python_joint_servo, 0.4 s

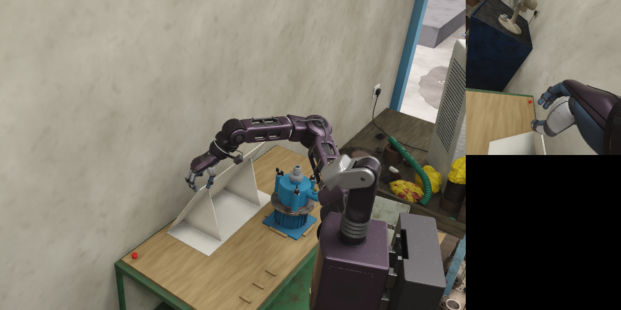R joints 135 67 -122 107 103 -57 8, 497 -246 314, 2 0 -100, 88 48 2, 28, tips 13 19 104, 20 60 105, 5 60 105, -9 33 55, -18 33 50. Torso joints 737. Base. Camera 166 953 1238, 16 -82 -54, -97 -22 5
arm.servo_j([2.363, 1.177, -2.134, 1.860, 1.800, -0.998, 0.137])
arm.gripper.move(0.028)
arm.move_thumb(0.013, 0.019, 0.104)
arm.move_index(0.020, 0.060, 0.105)
arm.move_middle(0.005, 0.060, 0.105)
arm.move_ring(-0.009, 0.033, 0.055)
arm.move_little(-0.018, 0.033, 0.050)
torso.move(0.737)
base.move(0.000, 0.000, 0.000)

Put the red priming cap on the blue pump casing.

arm.servo_j([2.356, 1.162, -2.135, 1.851, 1.799, -0.992, 0.143])
arm.gripper.move(0.029)
arm.move_thumb(0.012, 0.018, 0.104)
arm.move_index(0.020, 0.060, 0.106)
base.move(0.013, 0.030, 0.054)
